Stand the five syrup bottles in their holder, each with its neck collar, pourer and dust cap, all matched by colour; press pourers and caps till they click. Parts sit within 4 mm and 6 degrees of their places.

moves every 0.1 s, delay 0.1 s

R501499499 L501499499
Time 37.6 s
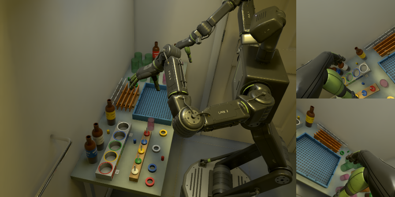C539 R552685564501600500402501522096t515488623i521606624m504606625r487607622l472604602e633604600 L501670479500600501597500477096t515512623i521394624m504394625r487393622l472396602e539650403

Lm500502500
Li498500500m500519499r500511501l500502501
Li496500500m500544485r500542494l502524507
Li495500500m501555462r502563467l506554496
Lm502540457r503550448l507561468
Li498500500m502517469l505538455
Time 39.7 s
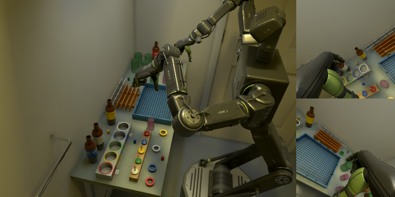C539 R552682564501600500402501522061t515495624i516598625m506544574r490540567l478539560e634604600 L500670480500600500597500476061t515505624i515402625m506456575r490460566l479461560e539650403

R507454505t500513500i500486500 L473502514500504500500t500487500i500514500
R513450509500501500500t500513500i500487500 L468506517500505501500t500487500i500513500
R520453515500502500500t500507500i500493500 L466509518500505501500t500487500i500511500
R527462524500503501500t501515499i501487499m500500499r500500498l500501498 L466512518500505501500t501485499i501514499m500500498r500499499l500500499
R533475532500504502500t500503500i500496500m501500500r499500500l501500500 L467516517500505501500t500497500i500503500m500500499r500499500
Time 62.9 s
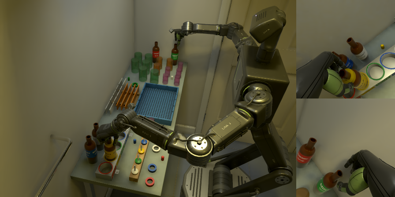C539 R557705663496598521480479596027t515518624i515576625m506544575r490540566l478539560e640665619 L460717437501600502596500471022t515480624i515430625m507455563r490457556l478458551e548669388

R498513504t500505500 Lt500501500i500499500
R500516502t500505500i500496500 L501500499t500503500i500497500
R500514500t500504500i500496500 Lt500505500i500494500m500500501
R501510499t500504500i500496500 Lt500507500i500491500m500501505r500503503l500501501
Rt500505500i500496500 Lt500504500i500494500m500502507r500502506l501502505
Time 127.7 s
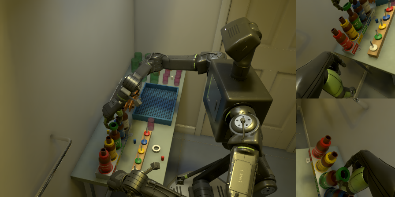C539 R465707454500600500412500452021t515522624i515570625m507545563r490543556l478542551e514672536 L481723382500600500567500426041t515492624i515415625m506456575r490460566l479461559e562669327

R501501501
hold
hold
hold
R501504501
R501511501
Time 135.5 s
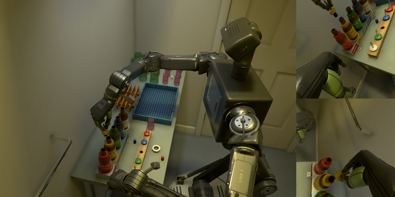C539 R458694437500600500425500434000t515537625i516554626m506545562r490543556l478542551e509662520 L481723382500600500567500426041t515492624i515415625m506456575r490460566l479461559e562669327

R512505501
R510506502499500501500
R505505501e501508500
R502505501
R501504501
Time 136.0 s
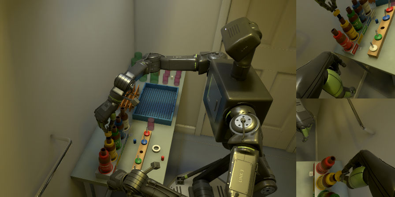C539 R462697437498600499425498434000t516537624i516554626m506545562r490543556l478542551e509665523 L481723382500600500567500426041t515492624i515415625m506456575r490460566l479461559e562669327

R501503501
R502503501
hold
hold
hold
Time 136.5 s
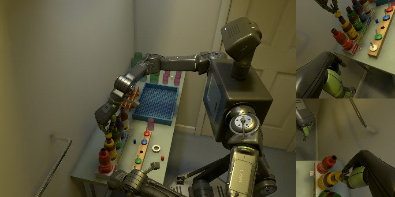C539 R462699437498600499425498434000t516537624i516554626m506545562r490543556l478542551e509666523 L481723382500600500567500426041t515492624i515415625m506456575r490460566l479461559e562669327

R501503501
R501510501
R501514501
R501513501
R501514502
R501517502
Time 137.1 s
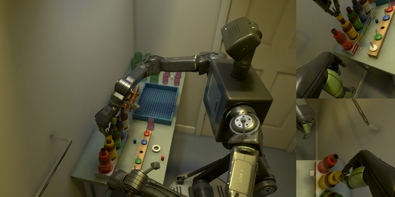C539 R461703437498600498425497434000t516537624i516554625m506545562r490543556l478542551e510668523 L481723382500600500567500426041t515492624i515415625m506456575r490460566l479461559e562669327

R501517502t500512496
R501519502
R500519502
hold
R501519503
hold
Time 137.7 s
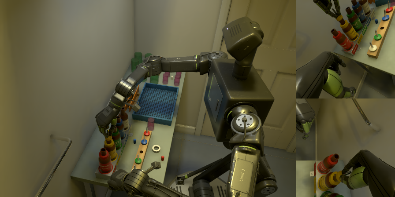C539 R462704436497600497425496434000t515537624i516554625m506545562r490543556l478542551e510669523 L482723382500600500567500426041t515492624i515415625m506456575r490460566l479461559e561669327

hold
R499504502501500499500t501506498i501494498
R500506502501500498500t501500500i500499500
R500504502t500498500i500502500
R502499503t500496500i499505500
R502495503t500490500i499513500m500500502r500499502l500499501
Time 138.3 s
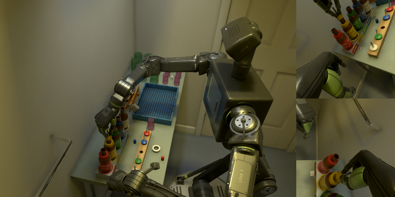C539 R461704436499600498425498434001t515534624i516555625m506545562r490543556l478542551e510668523 L481723382501600500567500426041t515492624i515415625m506456575r490460566l479461559e561669327

R502490502t500488500i499516500m500499507r501497503l501497503
R502482501t500494500i499509500m500499505r500498506l501498505
R502475501t500499500m500499507r500499504l500499503
R502473500m500500505r500500503l500500502
R505475499500499500500i500499500m500500505r500500502l500500502
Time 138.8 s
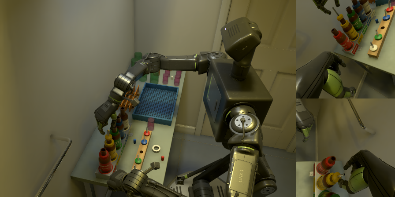C539 R462696437498600498425498434016t515525624i515569625m507543570r490540561l478539555e509665523 L481723382500600500567500426041t515492624i515415625m506456575r490460566l479461559e562669327

R517486494501495500500r500500502
R530499489501492500500r500500502l501500502
R538514489500490499500r500500502l501500502
R540524491500490499500r500500502
R537531495500490500500r500500502l500500502
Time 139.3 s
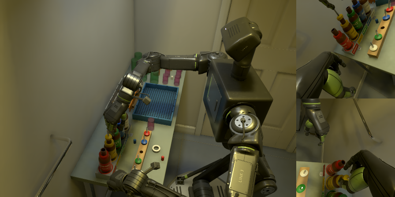C539 R477697431499600499435499424015t515526624i515568625m507543574r490540565l479539559e509665523 L481723382500600500567500426041t515492624i515415625m506456575r490460566l479461559e562669327

R534535498500491500500l500500501e505525506
R530539501500493499500e507528506
R527541502500494499500
R521540502500495500500
R516537502500496500500
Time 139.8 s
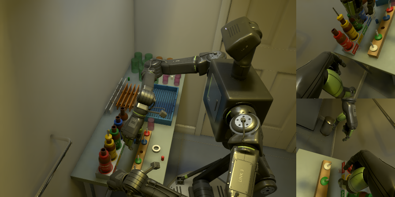C539 R492716431500600499445499416015t515526624i515568625m507543574r490540566l479539560e512676527 L481723382500600500567500426041t515492624i515415625m506456575r490460566l479461559e561668327

R510528502
R505519502
R502509501
hold
hold
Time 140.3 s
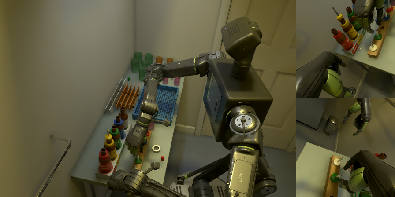C539 R495728431500600500448499415015t515526624i515568625m507543574r490540566l479539560e515684528 L481723382500600500567500426041t515492624i515415625m506456575r490460566l479461559e561669327

R500504501t500504500i500495500
R500511501
R500516501t500504500i500495500
R501517501499500501500t500504500i501495500
R501515501t500504500i501495500
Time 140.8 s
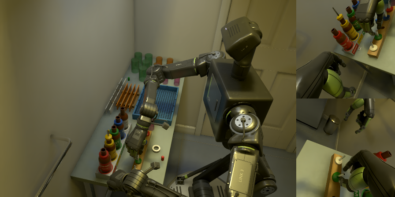C539 R495735431499600499448499415007t515531624i515562626m507543574r490540566l479539560e517687528 L481723382500600500567500426041t515492624i515415625m506456575r490460566l479461559e561669327

R501510502t500504500i501495500
R501504501t499504500i500495500
Rt499504500i500495500
R501499501t500504500i500495500
R501499501t500501500
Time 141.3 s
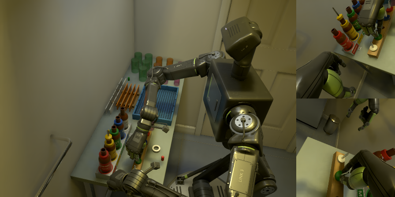C539 R495738431499600499447499415000t515535624i516556626m507543574r490540566l479539560e517688528 L481723382500600500567500426041t515492624i515415625m506456575r490460566l479461559e561669327

Rt501504499i501495498r500500499
Rt501509497i501491496m500500497r500500497l500500498
Rt502512495i502489495l501500497
Rt501512496i502490496m500500497r500500497
R501497501i502489496m500500497r500500497l501501497
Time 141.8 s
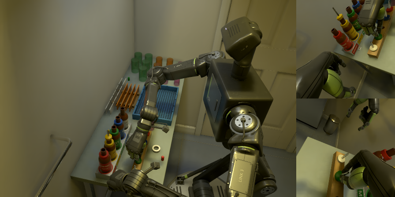C539 R495738431499600499447499415000t515537624i516554625m507544571r490540563l479539557e517688528 L481723382500600500567500426041t515492624i515415625m506456575r490460566l479461559e561669327

R501486501m500500497r500500497
R500473501m500500497r500500497l500500498
R495461504500501500500m500500497r500500497l500500498
R489452507500503500500e492478503
R484450510500505500500t502511497m500500497r500501498l500501498
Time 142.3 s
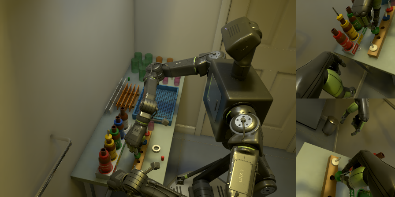C539 R492722432499600499446498416000t514537624i517554625m507544566r490540559l479540553e514680529 L481723382500600500567500426041t515492624i515415625m506456575r490460566l479461559e561669327

R481452513500506499500
R476454516500507499500
R473457519501509500500m500501498r499501499l500501499
R470461522501510500500
R467468525500510500500
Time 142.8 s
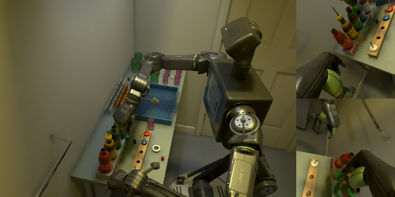C539 R480700440499600500435499424000t515537624i517554625m507544563r490541557l478541552e512669532 L481723382500600500567500426041t515492624i515415625m506456575r490460566l479461559e561669327

R465480527500510500500r500501499l500501499
R466491527500510500500 L501499501
R475499521500508500500
R485504514500505500500
R494504508
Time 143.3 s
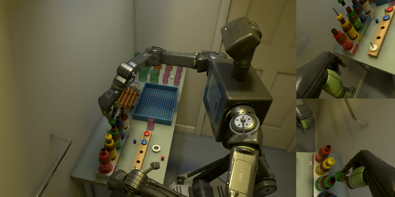C539 R463693453500600499423500436000t515537624i517554625m507545563r490542556l478542551e512663536 L481723382500600500567500426041t515492624i515415625m506456575r490460566l479461559e562669327

hold
hold
hold
R508501500499500502500
R513504499498500503500
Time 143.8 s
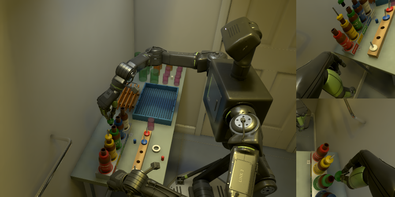C539 R463694454499600499423499437000t515537624i517554625m507545563r490542556l478542551e513664537 L481723382500600500567500426041t515492624i515415625m506456575r490460566l479461559e562669327

R510505500
R505504501
R502504501
R501504501t503511496r500501500
R501503501
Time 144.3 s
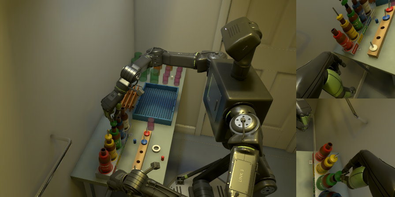C539 R466697453498600498423497437000t515537624i517554625m507545563r490542556l478542551e514666539 L481723382500600500567500426041t515492624i515415625m506456575r490460566l479461559e562669327

R501503501
Rt502509497i501490497
R501499501500500501500t502506498i501494498
Rt502504499i501495499m500500502r500500501l501499501
Ri501495498m500500503r500499502l501499502
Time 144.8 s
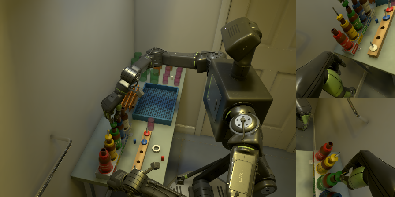C539 R465698453497600498423496437000t516537624i516555626m507545563r490543556l478542551e514666539 L481723382500600500567500426041t515492624i515415625m506456575r490460566l479461559e562669327

R501500501t501505499r500499502
R501507501l500499502
R502514502t500506498
R502515502i500494498
R501514501i501494498
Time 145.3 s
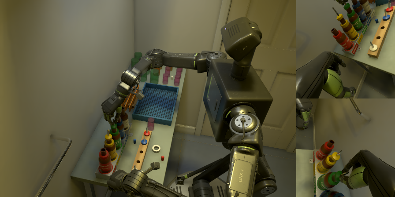C539 R466703453497600498423496437000t516536624i516555625m507545566r490542558l478540554e515669540 L481723382500600500567500426041t515492624i515415625m506456575r490460566l479461559e562669327

R501514501t501508498i501493498l501500499
R501515501i502492497m500500499r500501499l500501499
R501518502t500510497i502490496m500500498r500501498l500501498
R501519502t501511497i502489496
Rt501511497i502488496m500500498
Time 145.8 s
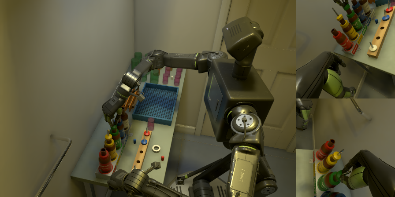C539 R466704453495600497423494437000t515537624i517555625m507545564r490543557l478541552e515670540 L482723382500600500567500426041t515492624i515415625m506456575r490460566l479461559e561669327

hold
Rt501510497i502489496
R501519502t500509498i501490497
R499501501500500500500t500507498i500493497m500500501
R500504501500500499500t500502499i500498499m500500501
R501507502500500499500t500499500i500501500m500500499
R503504503t500497500i500503500m500500499
R503499503501500499500t500494500i500505500
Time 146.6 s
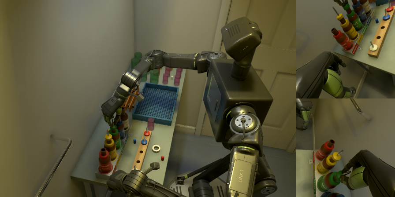C539 R465704453496600497423495437000t515536624i516555626m507545563r490543557l478541551e515669540 L481723382500600500567500426041t515492624i515415625m506456575r490460566l479461559e561669327

R501494502t500488500i499514499m500499505r500499502l500499501
R501489501t500490500i499515499m500499504r500498506l501498505
R501481500t500496500i499508500m499499508r500498506
R502474501i499501501m499500506r500499503l500499503
R505469501m500500506r500500502l500500502
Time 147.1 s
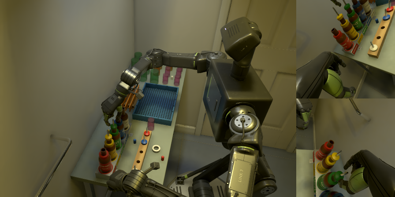C539 R465698453497600498423497437017t515525624i515570625m506543569r490541562l479539556e514665539 L481723382500600500567500426041t515492624i515415625m506456575r490460566l479461559e562669327

R510471502500499500500i500498500m500500502r500500502
R521485503500496500500m500500502l501500502
R533504506500494499500r500500502
R540518508501494499500r500500502l500500502
R541527508501494499500
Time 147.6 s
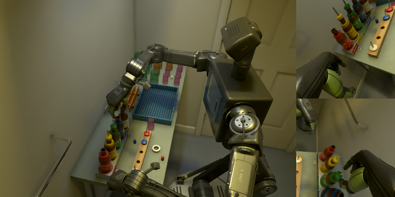C539 R477692455497600498427497432015t515526624i515568625m506543574r490541565l479539558e516664545 L481723382500600500567500426041t515492624i515415625m506456575r490460566l479461559e562669327

R538532508501495499500l500500501
R535535508500495499500
R531539508500496499500
R527541508501497499500
R522541507501498499500
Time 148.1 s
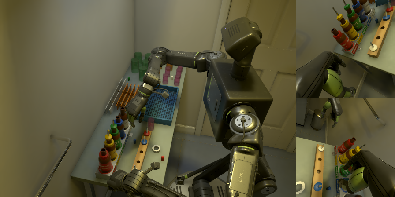C539 R496712459499600499433499426015t515526624i515568625m506543574r490541566l479539560e523675553 L481723382500600500567500426041t515492624i515415625m506456575r490460566l479461559e562669327

R516538505
R509529504500499500500
R504519502
R502509501
hold
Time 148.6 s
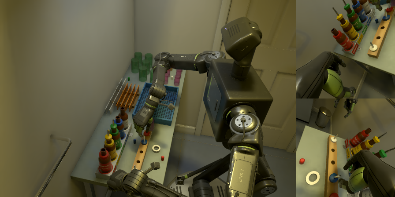C539 R502728460500600500434500424015t515526624i515568625m506543574r490541566l479539560e527682555 L481723382500600500567500426041t515492624i515415625m506456575r490460566l479461559e561669327

hold
R501505501t500503500i500495500
R501512501
R501516501t500503500i500495500
R501517501t500503500i500495500
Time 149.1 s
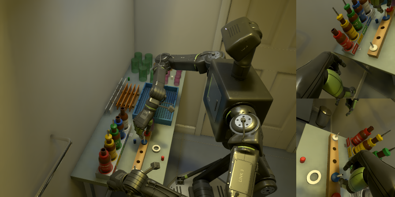C539 R502732460500600500434500425010t515528624i515564625m506543574r490541566l479539560e528685555 L481723382500600500567500426041t515492624i515415625m506456575r490460566l479461559e561669327

R501514501i500495500
R501510501t500503500i501495500
R501505501t500503500i501495500
Rt500503500i501495500
Rt500503501i500495500
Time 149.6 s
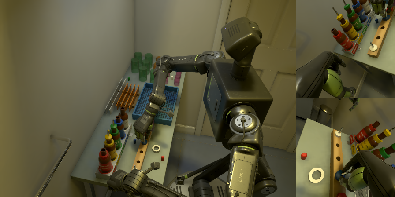C539 R502738460500600500434500425003t515532624i516557626m506543574r490541566l479539560e530687554 L481723382500600500567500426041t515492624i515415625m506456575r490460566l479461559e561669327

Rt499498501i500495500
Rt500502499i500496498
Rt500507498i501492497m500500498r500500498l500500498
Rt501505498i501496498m500500497r500500497l501500497
Rt501505499m500500497
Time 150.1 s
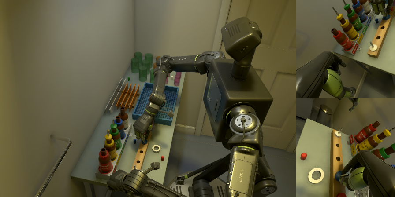C539 R501738460500600500434500425000t515533624i517552625m506543573r490541566l479539559e529687554 L481723382500600500567500426041t515492624i515415625m506456575r490460566l479461559e561669327

Ri501495499m500500497r500500497l501500497
Rt500505499m500500497r500500497
Ri501494498m500500497
Rt500506499i501493498m500500497r499501498l500501499
Rt501507498l500501499
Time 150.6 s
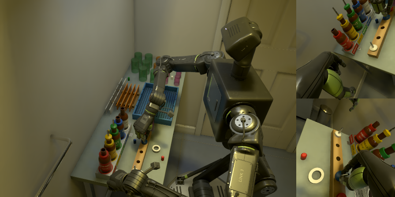C539 R501738460500600500434500425000t515534624i517552626m506544568r491540561l479539555e529687555 L481723382500600500567500426041t515492624i515415625m506456575r490460566l479461559e561669327

Rm500501498r500501498l500501499
Ri501493497r500501498l500501498
Ri501492497
Rt501507498m500500499
R501497501t501508498r500501499
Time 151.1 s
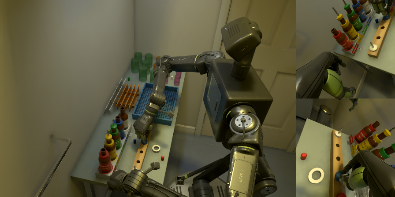C539 R501738460500600500434500425000t515534624i517552625m506545566r490542558l479541553e529687555 L481723382500600500567500426041t515492624i515415625m506456575r490460566l479461559e561669327

R501487501m500500499
R500474501m500500499r500501499l500500499
R497461502t501508498i502492497
R492452503500501500500i502491497m500500499r500500499l500501499
R486450505500502500500t501509498
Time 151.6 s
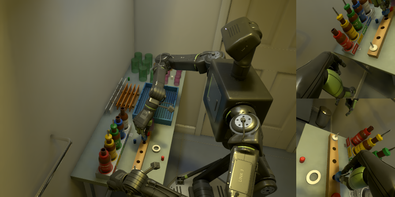C539 R500725461499600500434499425000t515534624i517552626m506544564r490543557l478541552e526679555 L481723382500600500567500426041t515492624i515415625m506456575r490460566l479461559e561669327

R481451506500503500500m500501499
R476453508500504500500t501509497i501491496r499500499
R472456509500505499500i501490496
R467462511500506499500
R462469512500506500500
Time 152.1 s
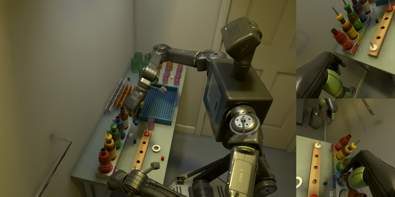C539 R489702464500600500429500429000t515535624i517552625m506545563r490543556l478542551e523667555 L481723382500600500567500426041t515492624i515415625m506456575r490460566l479461559e561669327

R459481512500507500500t501510497
R460492512500507500500
R470500510500506500500t502511497i502488496
R482504507500504501500
R493504504t502510497i501488495
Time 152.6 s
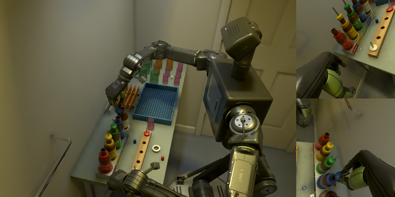C539 R467693470501600500421501439000t515535624i518552626m506545563r489543556l478542551e520663551 L481723382500600500567500426041t515492624i515415625m506456575r490460566l479461559e562669327

R499501502
Rt502509497i500491496
Rt503506499i501495498
R502500501t503505499i501496499m500499501r500500501l501499501
R506503498499500501500m500499502r500499502l501499502
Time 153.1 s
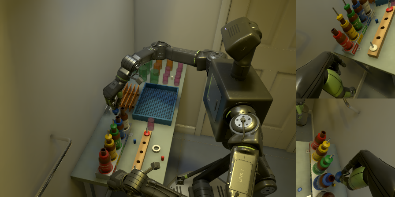C539 R466694471500600500421500439000t515535624i517552625m506545563r489543556l478542551e520663551 L481723382500600500567500426041t515492624i515415625m506456575r490460566l479461559e562669327

R510507496498500502500t501505499i501494498m500499503
R508507498498500502500r500500502
R504506500
R502505501t500506498
R501504501
